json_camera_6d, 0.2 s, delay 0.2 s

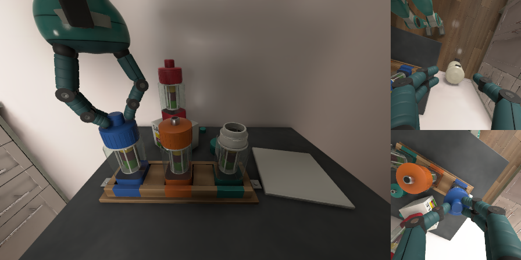R -130 -27 214, 2 88 47, -84 27 -47, 20, tips 0 -19 145, 12 19 147, -12 17 146. L -344 -4 64, -1 90 43, -97 10 -22, 65, tips 0 41 145, 12 -40 147, -12 -40 147. Base. Head -22 30. Camera 259, 0 -87 -50
{"right": {"position": [-0.130, -0.027, 0.214], "rotation": [0.540, 0.387, -0.747, -0.841, 0.268, -0.469], "gripper": 0.020, "thumb": [0.000, -0.019, 0.145], "index": [0.012, 0.019, 0.147], "middle": [-0.012, 0.017, 0.146]}, "left": {"position": [-0.344, -0.004, 0.064], "rotation": [0.244, 0.418, -0.875, -0.970, 0.098, -0.223], "gripper": 0.065, "thumb": [0.000, 0.041, 0.145], "index": [0.012, -0.040, 0.147], "middle": [-0.012, -0.040, 0.147]}, "base": [0.000, 0.000, 0.000], "head": [-0.392, 0.524]}

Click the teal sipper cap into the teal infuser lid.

{"right": {"position": [-0.130, -0.029, 0.213], "rotation": [0.541, 0.386, -0.747, -0.841, 0.268, -0.470], "gripper": 0.030, "thumb": [0.000, -0.024, 0.145], "index": [0.012, 0.022, 0.147], "middle": [-0.012, 0.023, 0.146]}, "left": {"position": [-0.344, -0.003, 0.064], "rotation": [0.244, 0.417, -0.875, -0.970, 0.099, -0.223], "gripper": 0.066, "thumb": [0.000, 0.042, 0.145], "index": [0.012, -0.041, 0.147], "middle": [-0.012, -0.041, 0.147]}, "base": [0.000, 0.000, 0.000], "head": [-0.390, 0.525]}
